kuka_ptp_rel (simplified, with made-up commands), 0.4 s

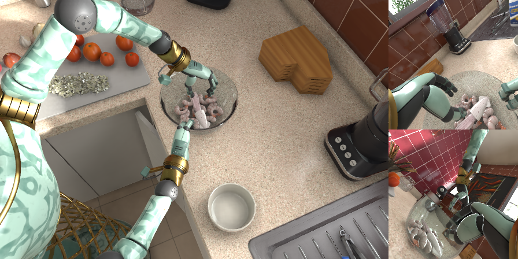R joints 50 -10 101 51 -165 12 33, 425 236 82, 30 72 -63, 24 58 78, 3, tips 13 32 104, 17 46 105, 3 48 105. L joints 137 24 -18 93 66 -20 -82, 469 322 129, 1 -16 -99, -100 -8 1, 36, tips 12 -15 104, 18 -64 106, 3 -63 105. Torso joints 737. Camera 416 -180 835, 3 48 -88, 100 -8 0

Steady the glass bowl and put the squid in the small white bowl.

R: PTP_REL {A1 -0.18, A2 0.29, A3 0.18, A4 0.78, A5 -0.05, A6 -0.47, A7 -0.22}
R: GRIP(0.0)
R: SET_thumb({thumb_x 1.1, thumb_y 5.5, thumb_z -3.3})
R: SET_index({index_x -0.2, index_y -3.7, index_z -2.5})
R: SET_middle({middle_x 0.0, middle_y -2.5, middle_z -1.1})
L: PTP_REL {A1 -2.96, A2 4.84, A3 4.76, A4 -0.54, A5 1.45, A6 4.62, A7 -5.48}
